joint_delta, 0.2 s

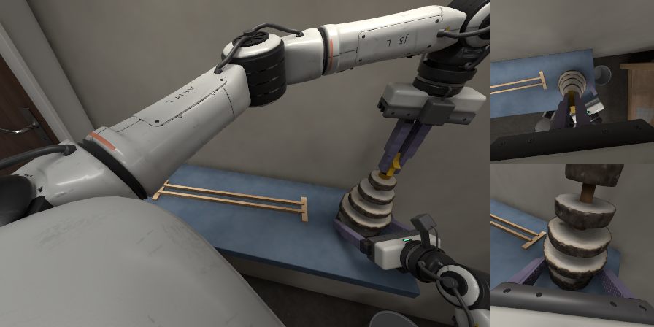R joints 34 5 -41 79 -133 48 -26, 584 118 21, 44 73 -53, 86 -52 0, 109. L joints 101 14 -87 54 -84 101 78, 584 117 222, 0 0 -100, 60 -80 0, 12. Torso joints 387. Base. Head 49 40. Camera 126 64 515, 50 58 -64, 75 -66 0

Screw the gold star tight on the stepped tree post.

R501500500500499502501490 L497499506498494504240488 B500500500
